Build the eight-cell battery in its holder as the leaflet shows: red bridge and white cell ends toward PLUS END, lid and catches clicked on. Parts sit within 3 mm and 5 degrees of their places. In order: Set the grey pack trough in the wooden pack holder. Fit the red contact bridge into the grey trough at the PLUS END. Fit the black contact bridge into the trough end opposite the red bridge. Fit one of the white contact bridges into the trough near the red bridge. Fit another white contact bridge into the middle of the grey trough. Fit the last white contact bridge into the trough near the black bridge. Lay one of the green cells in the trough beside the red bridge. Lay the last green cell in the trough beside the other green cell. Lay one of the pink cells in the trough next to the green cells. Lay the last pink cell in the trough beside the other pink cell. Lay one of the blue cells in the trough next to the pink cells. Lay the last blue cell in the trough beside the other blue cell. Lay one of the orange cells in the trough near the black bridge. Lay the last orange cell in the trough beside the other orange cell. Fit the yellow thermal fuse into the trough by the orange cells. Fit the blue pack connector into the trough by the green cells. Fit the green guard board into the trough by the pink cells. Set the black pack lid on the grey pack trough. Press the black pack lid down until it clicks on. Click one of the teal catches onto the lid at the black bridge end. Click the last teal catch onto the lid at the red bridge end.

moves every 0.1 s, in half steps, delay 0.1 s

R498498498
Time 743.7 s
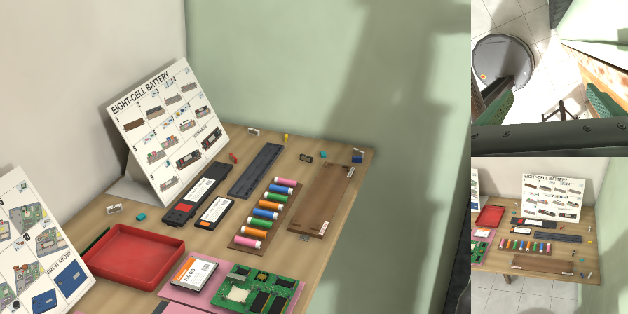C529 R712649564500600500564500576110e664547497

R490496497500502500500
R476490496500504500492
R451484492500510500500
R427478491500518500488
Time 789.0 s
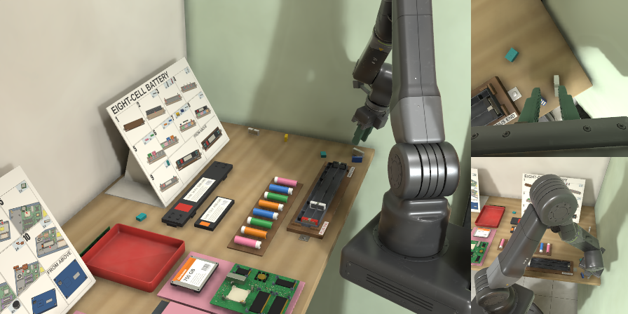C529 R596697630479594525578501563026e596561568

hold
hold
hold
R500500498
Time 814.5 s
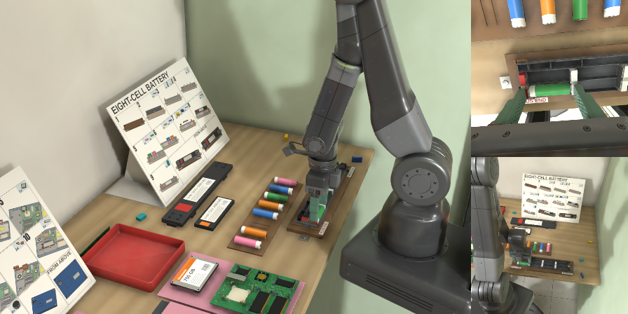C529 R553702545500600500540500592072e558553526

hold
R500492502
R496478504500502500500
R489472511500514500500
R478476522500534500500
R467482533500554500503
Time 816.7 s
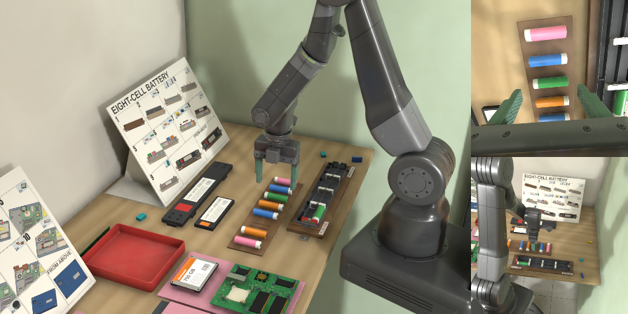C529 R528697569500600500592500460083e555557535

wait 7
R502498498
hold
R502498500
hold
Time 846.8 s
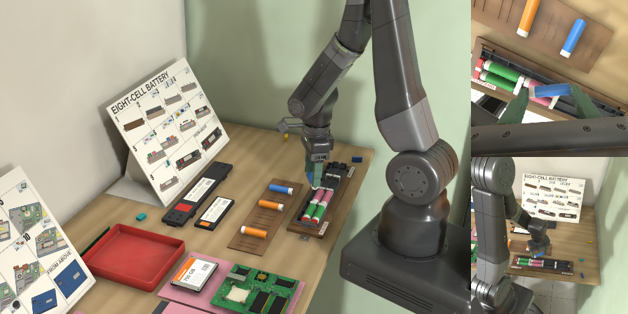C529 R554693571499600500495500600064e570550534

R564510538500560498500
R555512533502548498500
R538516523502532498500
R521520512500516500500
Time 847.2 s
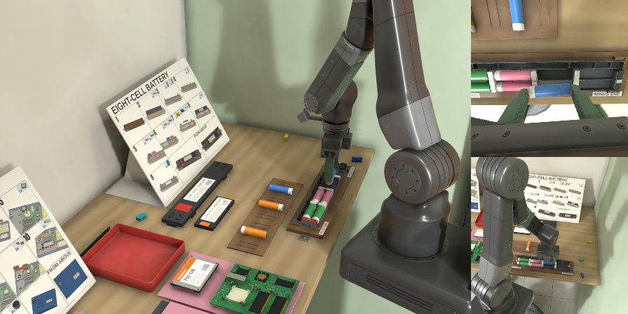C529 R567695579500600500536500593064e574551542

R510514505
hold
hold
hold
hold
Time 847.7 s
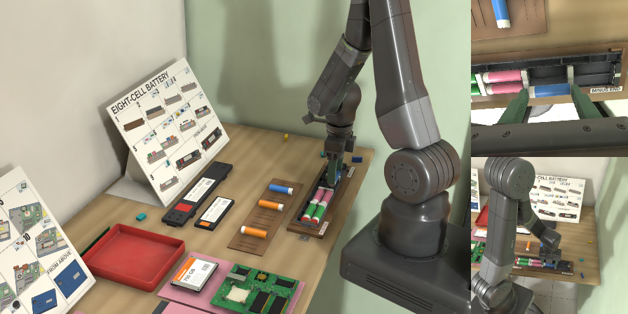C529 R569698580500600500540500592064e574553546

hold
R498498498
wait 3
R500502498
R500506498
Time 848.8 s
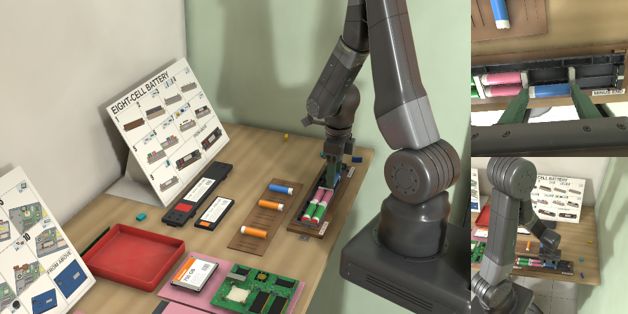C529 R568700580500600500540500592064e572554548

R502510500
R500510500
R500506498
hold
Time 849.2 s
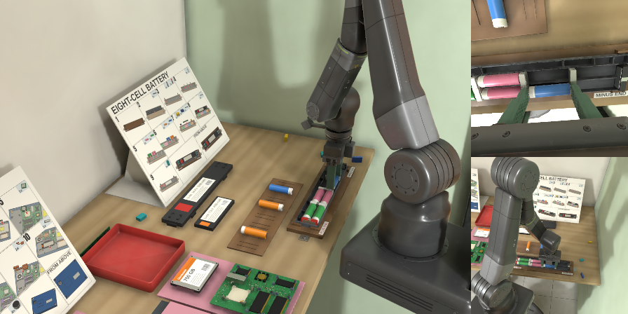C529 R569702580500600500540500592064e570556550

hold
hold
R500500500500500500514
R500500500500500500508
hold
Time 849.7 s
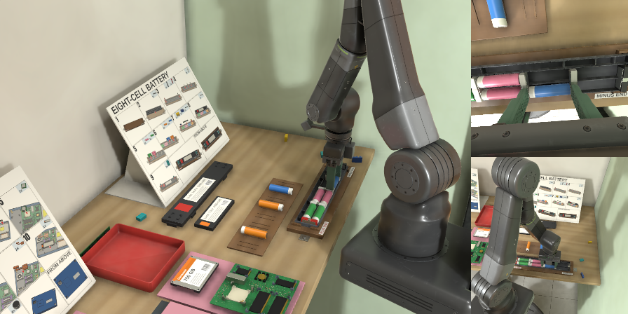C529 R568702580500600500540500592064e570556550

hold
R498490498
R494478499
R482472498502486500500
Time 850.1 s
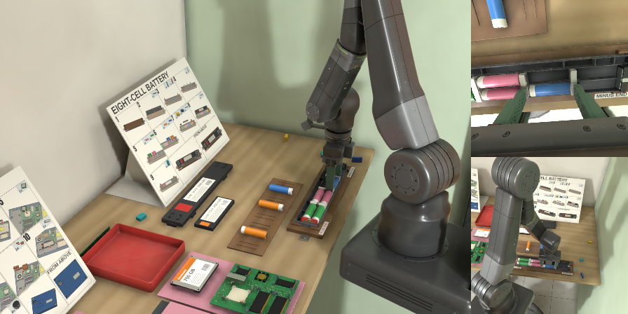C529 R568701580500600500540500592072e571555550

R468476497502466500500
R453482496500444500503
R444486497500426500500
R440490497500418500506
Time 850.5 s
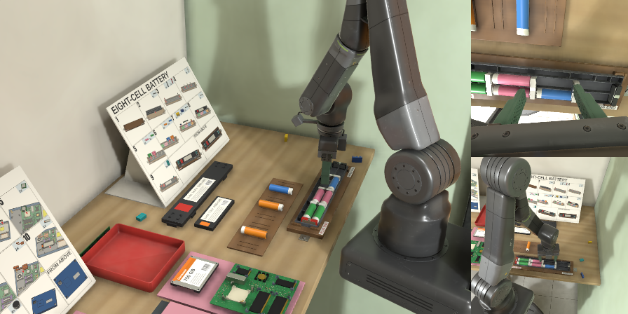C529 R561696580500600500516500599072e571553543

R438492498500414500500
R440496497500412500500
R440500497500412500500
R440502499500416500500
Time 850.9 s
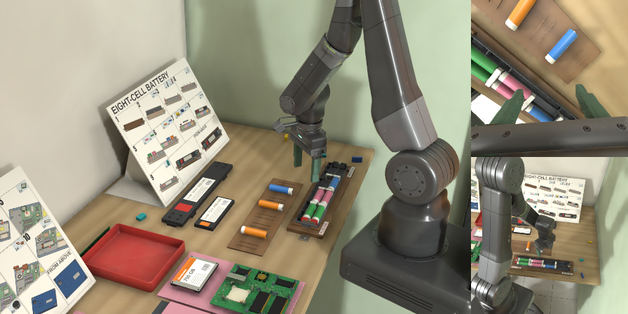C529 R548695579500600500452500588078e565554541

R444504497500424500500
R452508498500440500505
R466510499500462502500
R482510498498480502500
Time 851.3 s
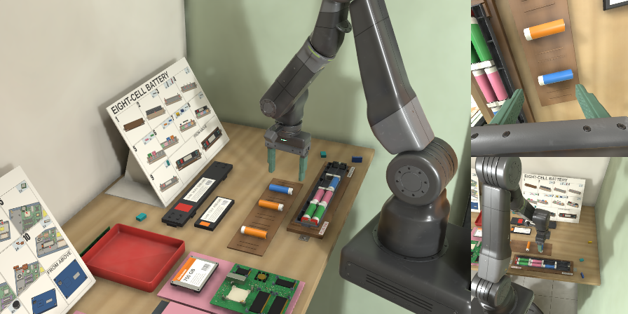C529 R535696579501600501412500548078e558556540

R494504499500492500497
hold
hold
hold
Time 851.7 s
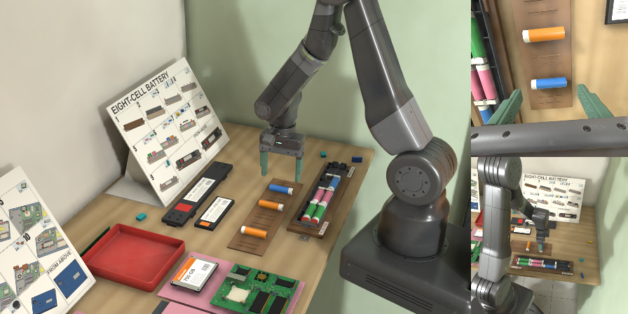C529 R532697579501600500408500539083e556558541

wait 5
R502498500
hold
hold
hold
R502510498500500502500
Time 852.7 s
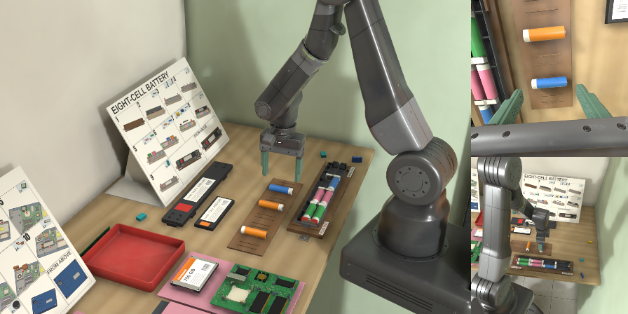C529 R533697579500600500408500540080e556558541

R504520498
R504526498
R502528500
R500524500
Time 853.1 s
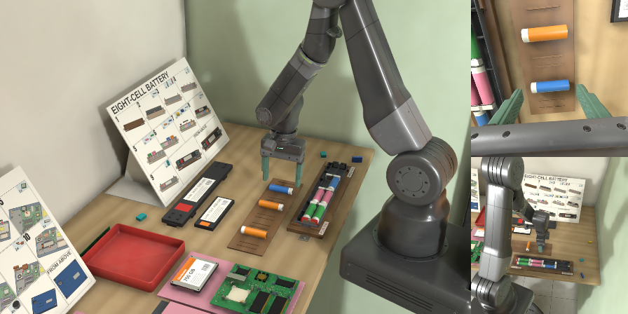C529 R533702579500600500408500540080e554560543

R500516500
R502508498
hold
hold
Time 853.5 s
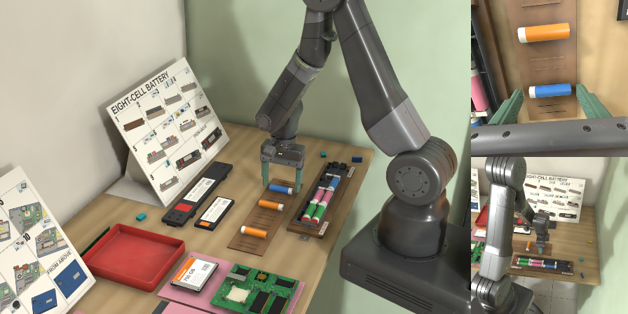C529 R533705579500600500408500540080e551562545

R500498500500500500475
hold
hold
hold
R502498498
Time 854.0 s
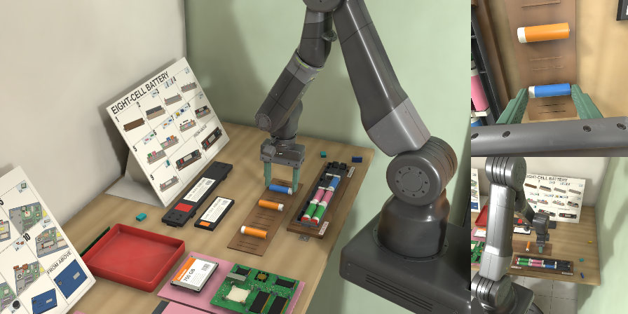C529 R533705579500600500408500540064e551562546

hold
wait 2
R502486500
R502472500
R508466499500506500500
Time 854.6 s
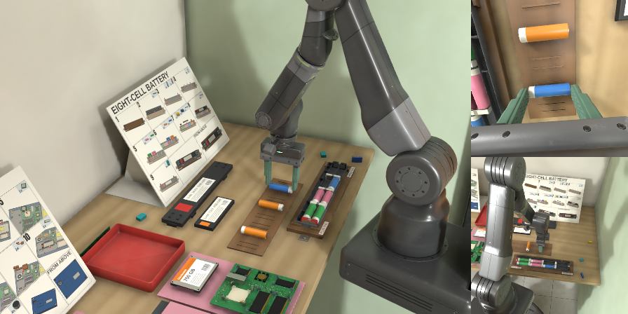C529 R533703579500600500408500540064e552561545

R516466501500514500500
R530470501498532500500
R540478502500554500500
R549486504500570500500
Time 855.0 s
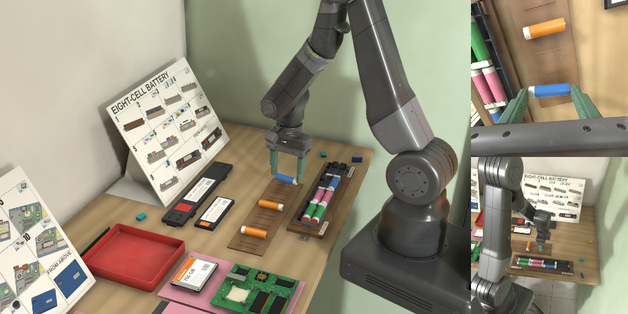C529 R538697579499600500417500556064e559557542

R553490503500580500500
R553492505500584498500
R553494505500584498500
R553498503500584500500
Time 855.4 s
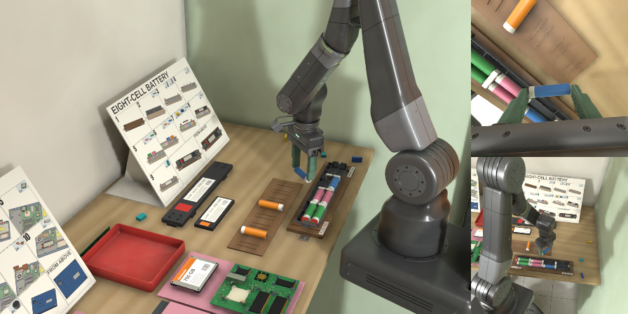C529 R549695581500600500465500594064e565554541

R553500503500582500500
R551504503500576500500
R545506504500564500500
R532510501500544498500
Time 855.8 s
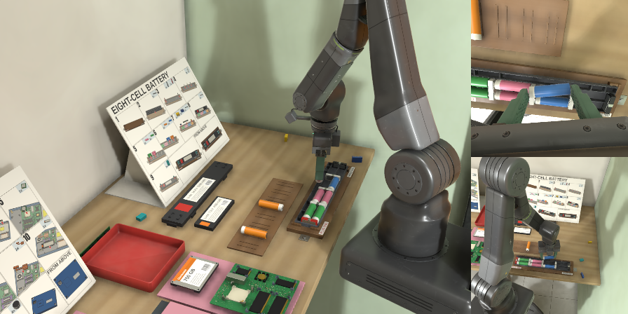C529 R560695582499600500525500597064e571553543

R520514500500524498500
R508510499
hold
hold
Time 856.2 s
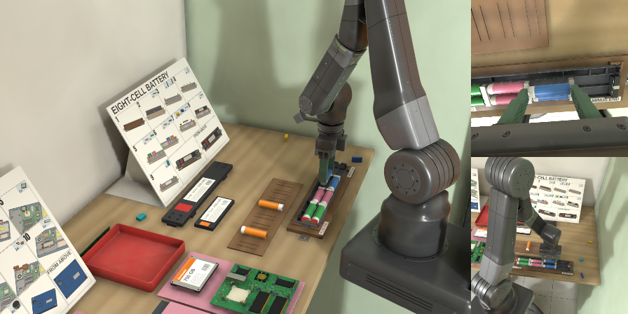C529 R564698582500600500540500592064e571554546

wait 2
R502500500
R500506500500502500500
R500508500
R500508500
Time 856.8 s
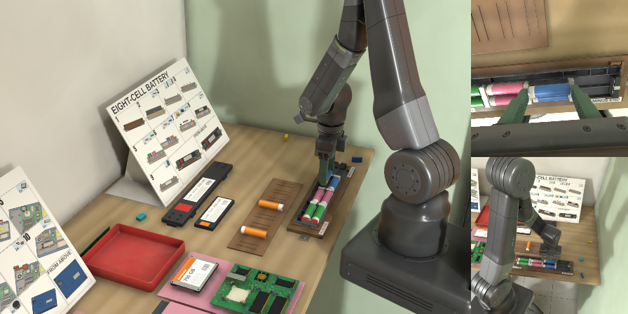C529 R564699582500600500541500591064e571554547

R500510498
R500510498
R500508498
R502508498
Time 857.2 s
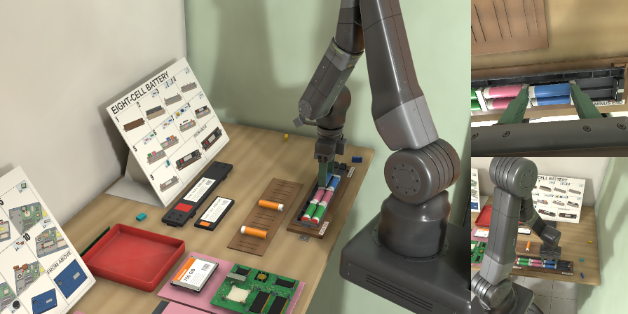C529 R564701582500600500541500591064e569556549

R502506498
hold
R500500500
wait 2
R502498498500500500514
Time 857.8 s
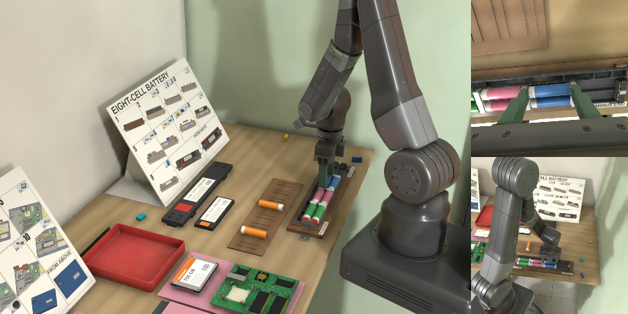C529 R564702582500600500541500591064e568557550

R502498498500500500508
hold
hold
R498492498
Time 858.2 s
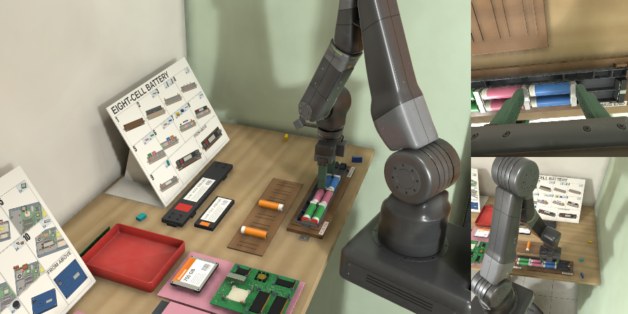C529 R564702582500600500541500591072e568557550

R495478494
R482468480500508500500
R462468459500522500500
R447472445500538500500
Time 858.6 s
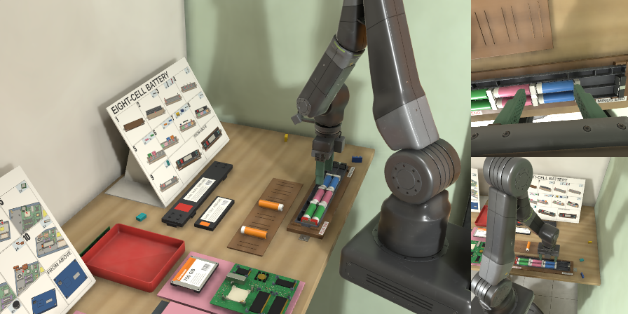C529 R561697579500600500545500589072e570554545

R438480435500552502505
R434486432500558502504
R434490434500562500500
R436492433498564500500
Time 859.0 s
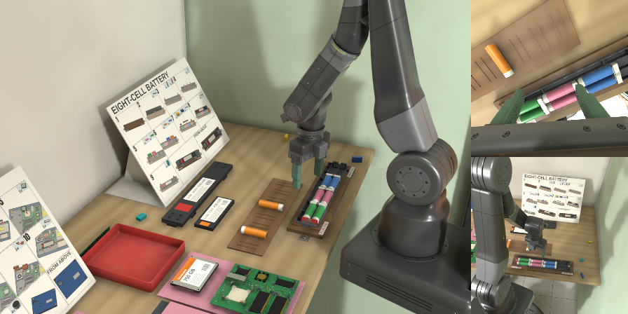C529 R547693565500600501576499565077e568551532

R436496433498564502500
R436498435498566502500
R436500435498566500503
R436504435498564500504
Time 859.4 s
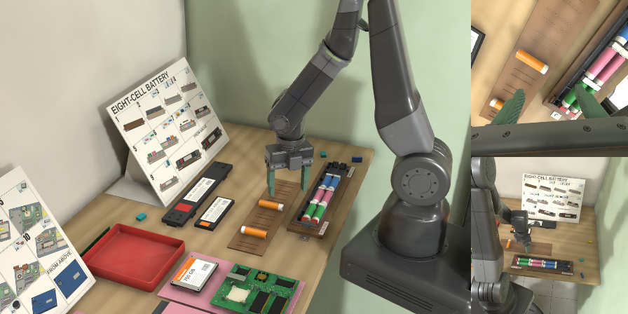C529 R532692551500600500598500520076e563551523

R434506434500562502500
R436508435500558502500
R440512439498552502500
R452516452498540502500
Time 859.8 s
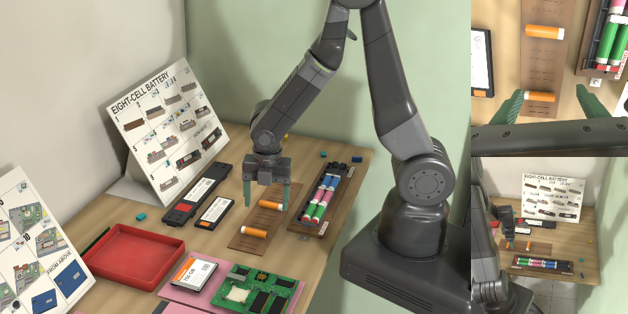C529 R518694536500600501597500475080e556553516

R469520469498524500500
R484516483498510500500
R493508495
R500500500500500502500
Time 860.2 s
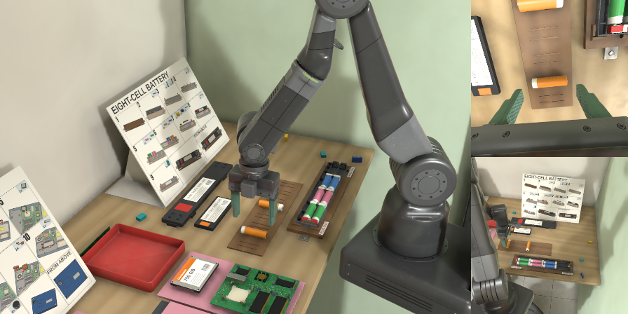C529 R512697530501600500592500460080e549556512

hold
hold
R502510502
R504520504500498500500
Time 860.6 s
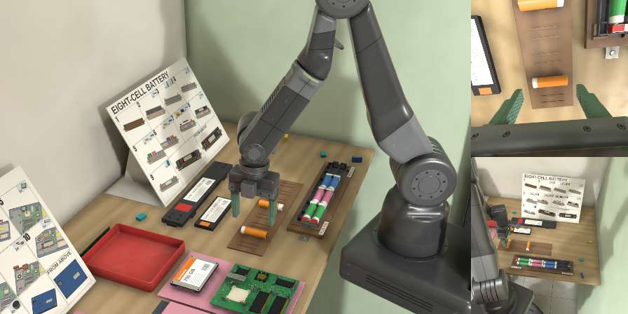C529 R512697530500600500592500460080e549556512

R504526502
R502528500500498500500
R502524500
R502516502
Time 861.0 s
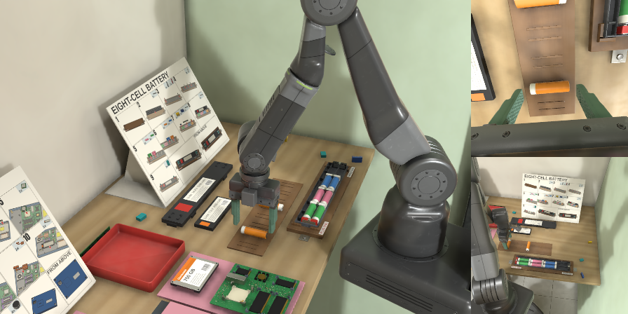C529 R512704531500600500592500461080e544559512

R502508502
R502502500
hold
R502498500500500500475
hold
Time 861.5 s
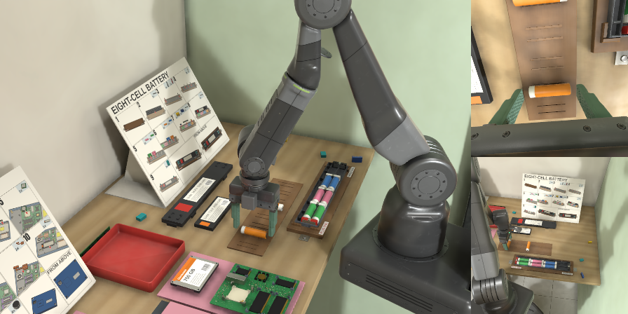C529 R512705531500600500592500461080e541561513

hold
R502500500
hold
hold
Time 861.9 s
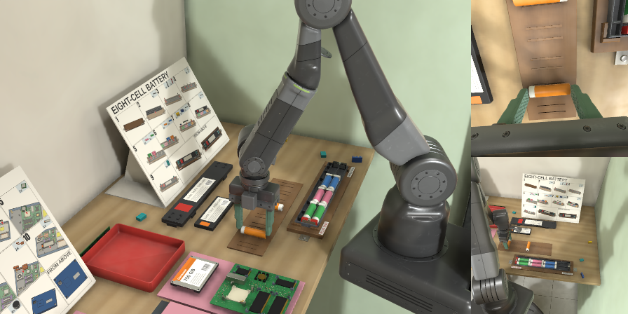C529 R512705531500600500592500461064e541560513

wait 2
R502486500
R504472502
R513460511
R524456524500496500500
R542460544500480500500
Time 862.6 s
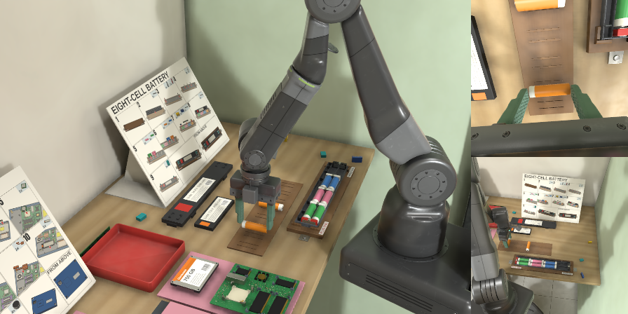C529 R513700532500600500592500461064e547557513

R560468561500466500500
R569476570500456500500
R571484574500450500500
R573488574502448500500
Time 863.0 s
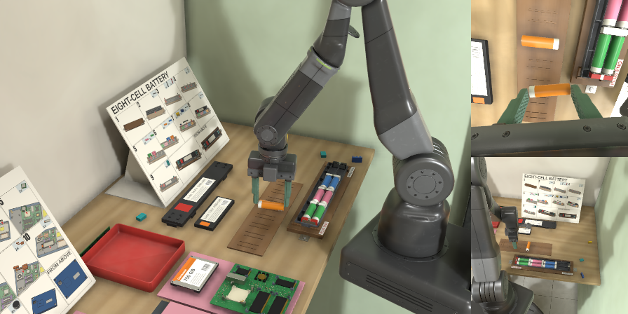C529 R525693544500600500599500484064e559552519

R571490572502448500500
R569494570502446498500
R569496572502444498500
R569498572502444500500
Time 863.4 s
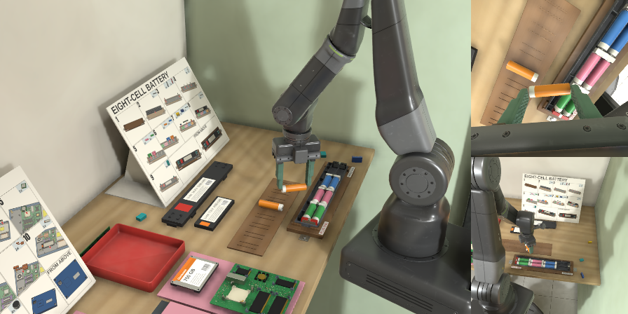C529 R541691560499600499597501524064e567550527

R569500572502444500500
R571502572502446498500
R571504572502446498500
R571506572502446500500
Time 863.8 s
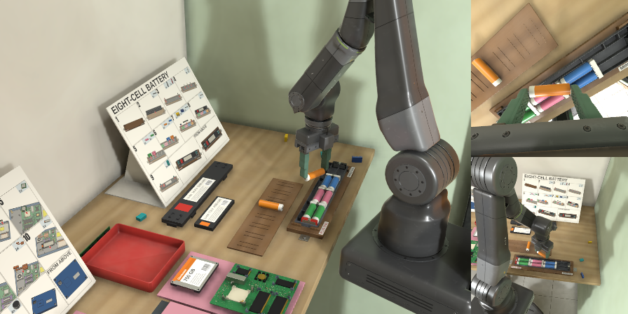C529 R556691576499600499579501562064e573550536

R569510572502450500500
R564516569502456498500
R556520559502462498500
R538524541502476498500
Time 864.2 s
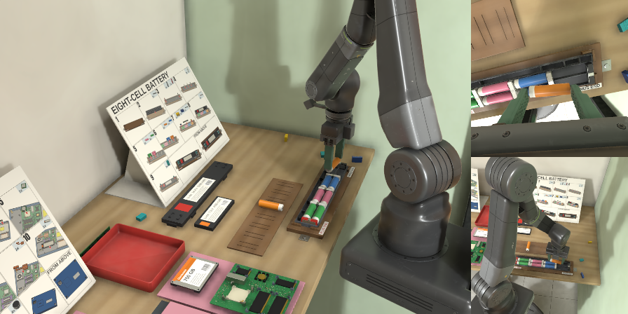C529 R571693591499600499550501586064e578553548

R522524522502490498500
R509514507
R502504502
R500500498
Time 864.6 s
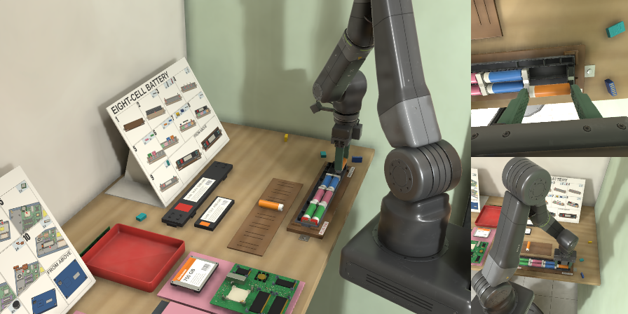C529 R577697597500600500540500592064e578556556

hold
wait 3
R498498498
hold
hold
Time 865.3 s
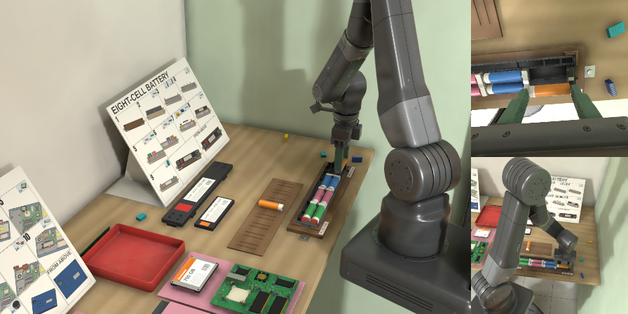C529 R576698597500600500540500592064e578556556

hold
R500502498
R500506498
R500508498
R500508498
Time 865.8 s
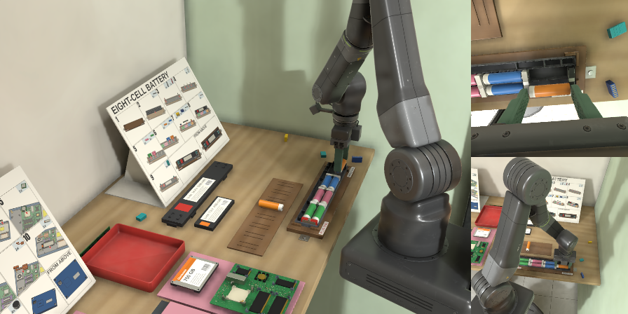C529 R576699597500600500540500592064e578557556

R500508498500500502500
R500508498
R500510498
R500510498
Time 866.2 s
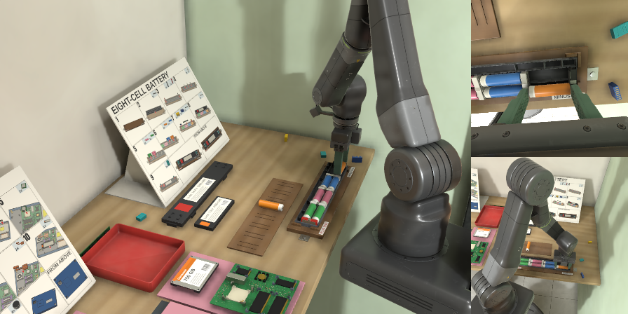C529 R576701597499600500540500592064e577558558

R500506498
hold
hold
R500498500500500500514
R500500500500500500508
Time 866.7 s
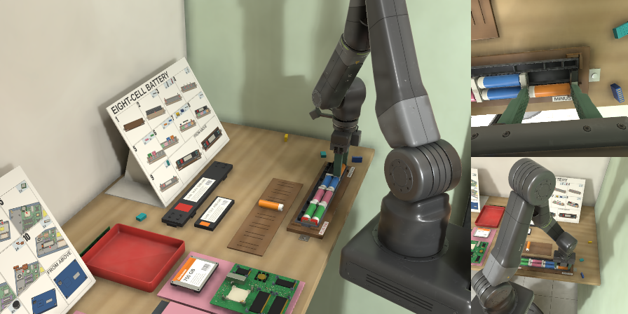C529 R576702597499600500540500592064e576559560

R502500498
hold
hold
hold
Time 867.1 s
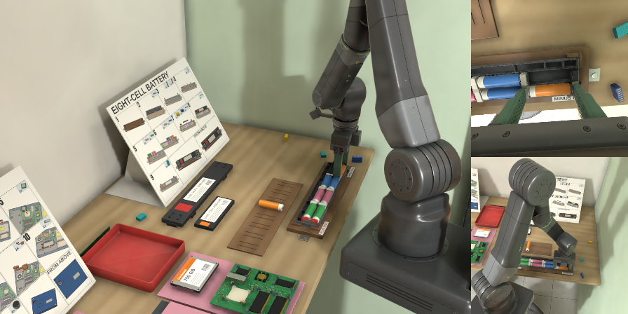C529 R576702597499600500540500592072e576559560

R498496498
R493482495
R487470489500496500500
R465466473500478500500
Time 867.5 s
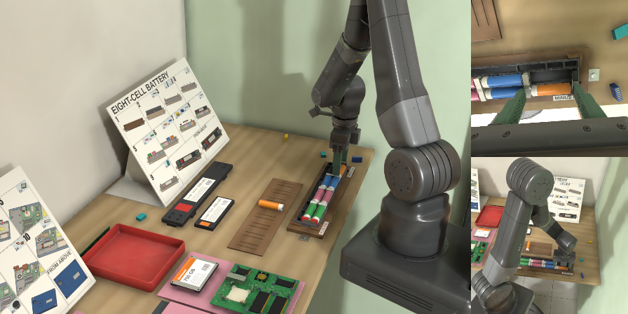C529 R575700597499600500540500592072e577558558

R442470457500458500506
R431478446500444500500
R427486444500434500505
R425490445500430500500
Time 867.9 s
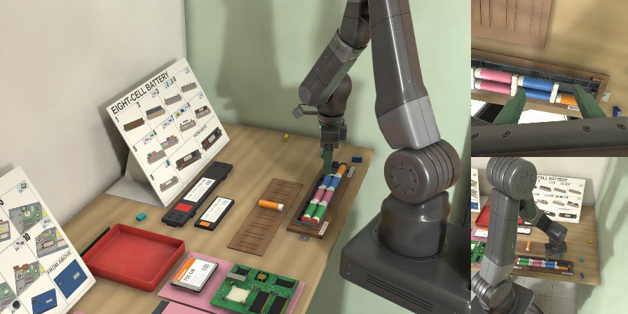C529 R562694587500600500506500600078e574554547

R427494444500428500500
R427496444500426500500
R427498446498426502503
R427502446498428502500
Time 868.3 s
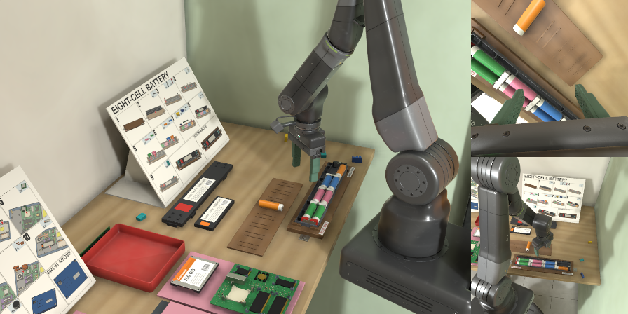C529 R546693575501600501452500588077e567552538

R427504444500428500500
R429508446500434500500
R435514452498444502500
R453518466498462502500
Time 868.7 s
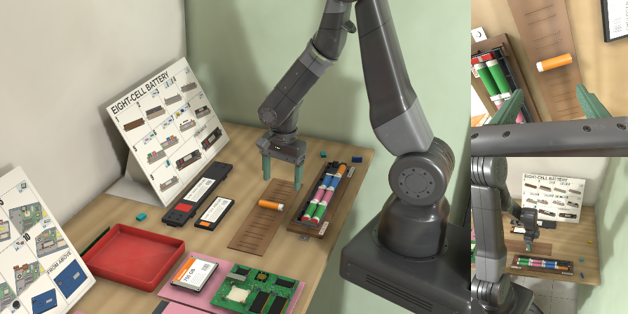C529 R530694563501600501415500553080e559553531

R472518478498480502500
R487510489500492502500
R496502496500498500500
hold
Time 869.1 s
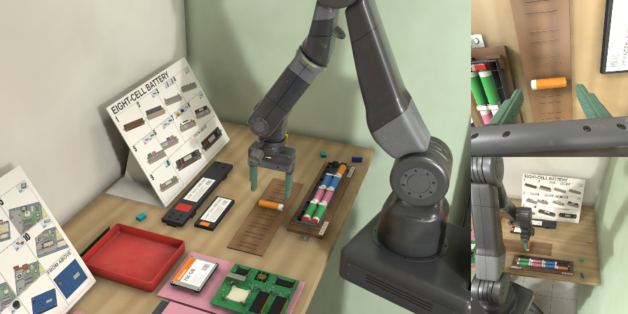C529 R524697559500600500408500540080e553556529

hold
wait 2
R502500500
R504500502
hold
